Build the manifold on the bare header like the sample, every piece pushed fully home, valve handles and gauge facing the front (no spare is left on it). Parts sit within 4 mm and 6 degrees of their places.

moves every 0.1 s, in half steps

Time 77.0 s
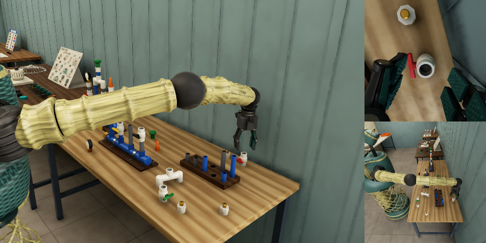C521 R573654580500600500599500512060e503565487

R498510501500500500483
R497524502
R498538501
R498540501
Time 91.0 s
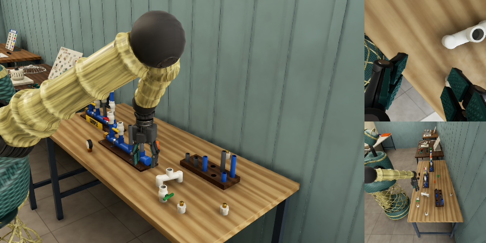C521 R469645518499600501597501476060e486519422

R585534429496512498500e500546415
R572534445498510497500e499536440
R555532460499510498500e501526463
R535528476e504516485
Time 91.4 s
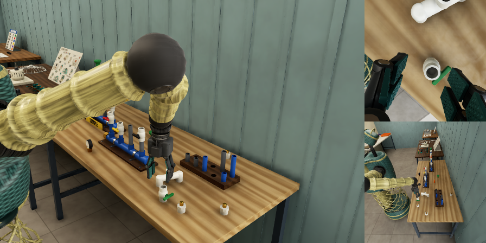C521 R483652508499600501595501469060e486529406

R518522487498504497500e504508499
R508512497
hold
hold
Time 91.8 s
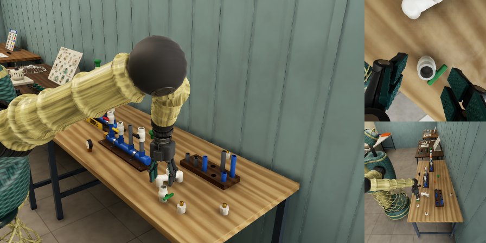C521 R484654507500600500595500468060e487530406

hold
R501510497500500500484
R502524496
R503536498
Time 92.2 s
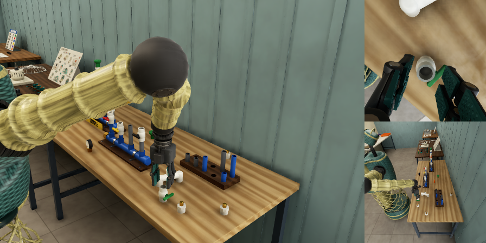C521 R485658506500600500595500468044e488531407

R500540500e516518516
R500532500
R500520500
R498508501
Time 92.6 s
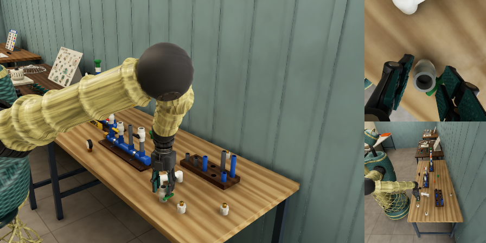C521 R485664506500600500595500468044e491533410

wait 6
R498498501
hold
hold
hold
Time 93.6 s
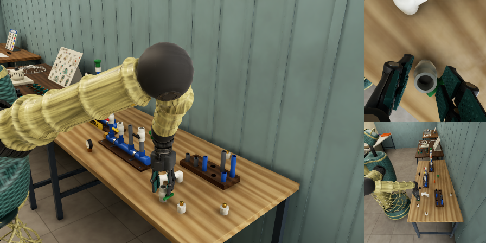C521 R485664506500600500595500468044e491533411

R498500501500500500460
R498500501500500500460
R500500500500500500460
R499500498
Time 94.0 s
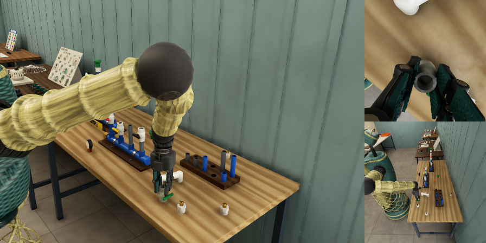C521 R485664506500600500595500468026e491533411

hold
hold
hold
hold
R497488502500504500500
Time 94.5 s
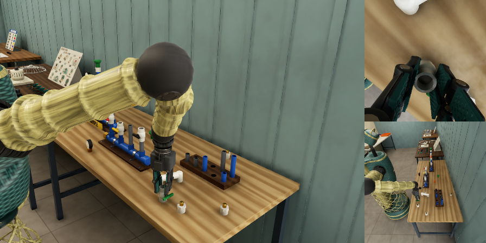C521 R484664506500600500595500467026e491533410

R492472506500510500500e491488494
R475454517500520500500e488474504
R456440531500532500500e485456525
R435436547500542500500e483440553
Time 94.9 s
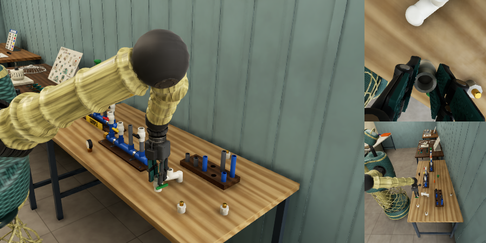C521 R477653511501600500587500450026e488527412

R421438562500548500500e484434575
R419442573499552503500e481432591
R422446581501552502500e476432599
R427448587501552502500e470434604
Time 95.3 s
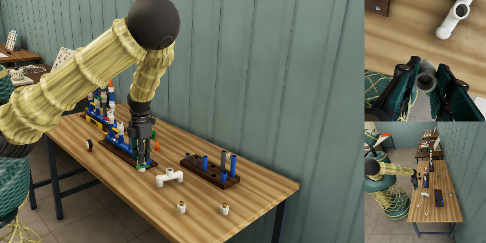C521 R460641527501600499561499421026e483511432

R432448591501552502500e464436605
R441448597502552503500e459442602
R450448600502552503500e453448598
R458448604501552502500e451454595
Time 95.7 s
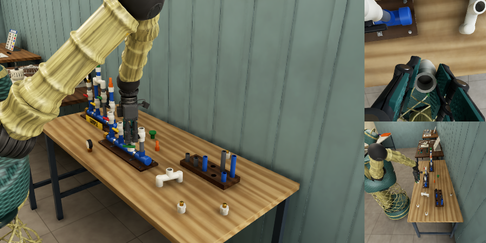C521 R448630548500600499525499403026e473498455

R466448609503550501500e452462592
R474450613503550501500e451468587
R484452613501552502500e450474586
R493458612501550502500e455482582
